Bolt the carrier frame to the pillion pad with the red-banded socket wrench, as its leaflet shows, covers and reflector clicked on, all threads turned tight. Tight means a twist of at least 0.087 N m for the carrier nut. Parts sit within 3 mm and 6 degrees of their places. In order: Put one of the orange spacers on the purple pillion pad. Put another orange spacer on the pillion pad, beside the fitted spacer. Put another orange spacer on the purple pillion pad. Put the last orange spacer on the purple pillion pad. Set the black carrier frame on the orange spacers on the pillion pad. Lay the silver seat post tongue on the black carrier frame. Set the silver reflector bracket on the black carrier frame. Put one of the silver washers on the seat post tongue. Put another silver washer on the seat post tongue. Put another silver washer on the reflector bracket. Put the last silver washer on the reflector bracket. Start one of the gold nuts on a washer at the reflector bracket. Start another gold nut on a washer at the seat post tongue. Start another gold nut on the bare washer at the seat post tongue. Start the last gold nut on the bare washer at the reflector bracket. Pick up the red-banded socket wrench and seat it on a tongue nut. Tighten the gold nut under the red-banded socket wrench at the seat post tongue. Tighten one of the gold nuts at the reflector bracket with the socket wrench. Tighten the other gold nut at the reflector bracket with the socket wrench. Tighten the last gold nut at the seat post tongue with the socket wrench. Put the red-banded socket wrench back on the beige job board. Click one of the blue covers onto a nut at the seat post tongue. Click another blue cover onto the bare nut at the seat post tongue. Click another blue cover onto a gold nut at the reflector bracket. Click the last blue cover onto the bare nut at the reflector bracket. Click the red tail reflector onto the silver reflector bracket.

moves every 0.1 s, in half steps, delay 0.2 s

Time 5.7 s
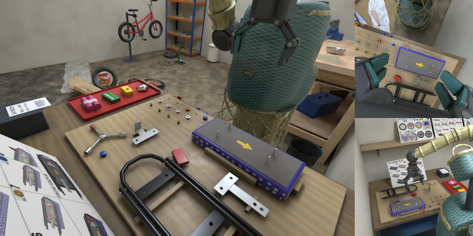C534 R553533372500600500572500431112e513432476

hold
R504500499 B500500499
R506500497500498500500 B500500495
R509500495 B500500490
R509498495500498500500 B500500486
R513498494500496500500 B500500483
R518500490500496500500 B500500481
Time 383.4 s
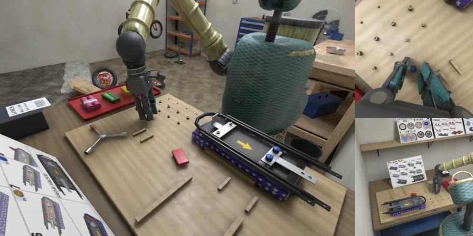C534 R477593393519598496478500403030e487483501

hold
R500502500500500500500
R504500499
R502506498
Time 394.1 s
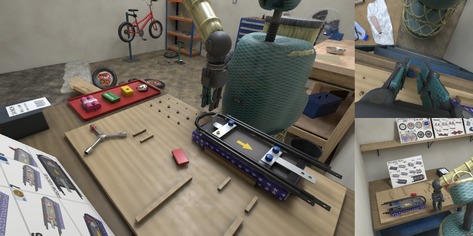C534 R537593416503600502570500429027e496475509

R500510500
R500520500
R500522500
R500518500
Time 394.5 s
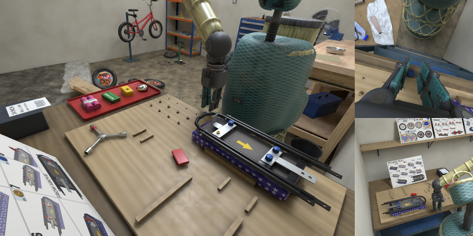C534 R537594416503600503570500429027e496475509

R502514500e495506493
R500510500e495504495
Re498500498
hold
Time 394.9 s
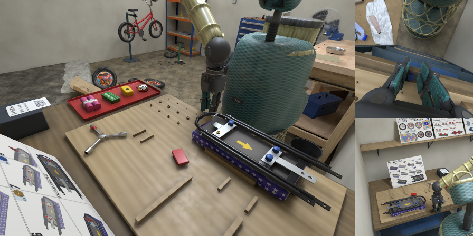C534 R537598416503600503570500429027e495476506

R502500500500500500485
hold
R500502500
hold
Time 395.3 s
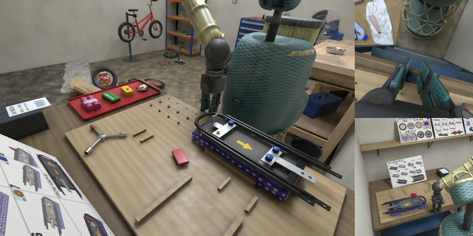C534 R537599416503600503570500429027e495476506

hold
R500502500500500500494
hold
hold
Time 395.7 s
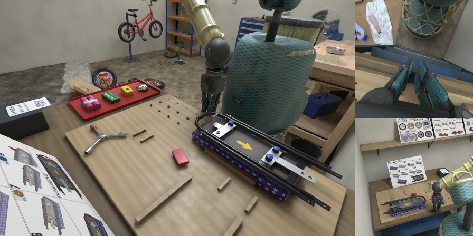C534 R537599416503600502570500429016e495476506

R500484500
R501464496
R502448488e501496518
R501442476e503498510
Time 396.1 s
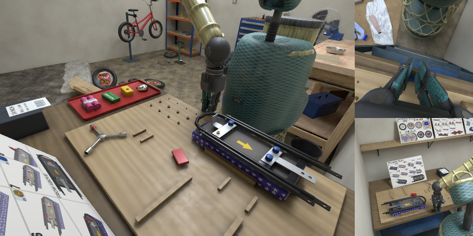C534 R537597416503600503570500429016e495475507

R500436458e507496495
R500432443
R500436431
R501442423
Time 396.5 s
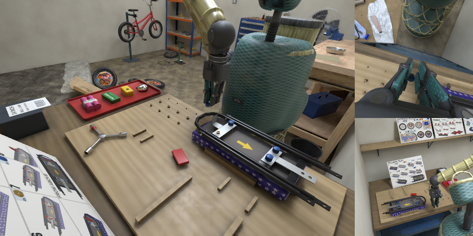C534 R537583409502600502570500429016e496474509

R500452413e510504441
R499466407500498500500
R497482407
R499492409
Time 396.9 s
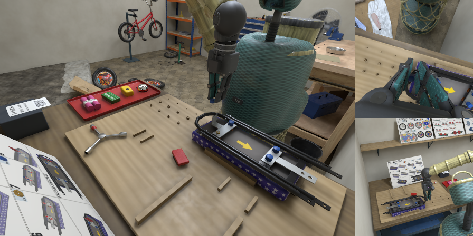C534 R537571391503600503570500429016e500474499

R499498417e510516431
R498504427
R498512439
R501520450
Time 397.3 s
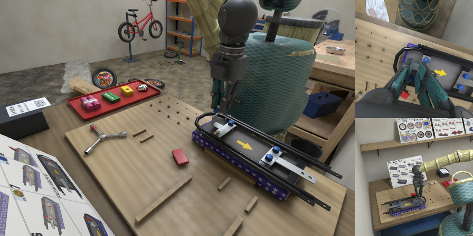C534 R536569372503600503571501429016e503477482

R501528466
R498532484
R499526494
R500518498e491508495
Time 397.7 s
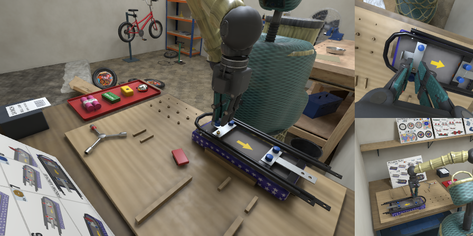C534 R536574362503600503571501429016e505480471

R502510500
hold
hold
hold
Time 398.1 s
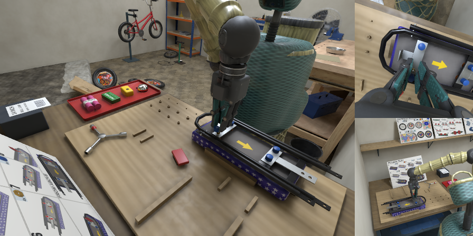C534 R536577362503600503571500429016e504481469

R505502505
R511506508498500502500
R511508508
R509510505498500502500
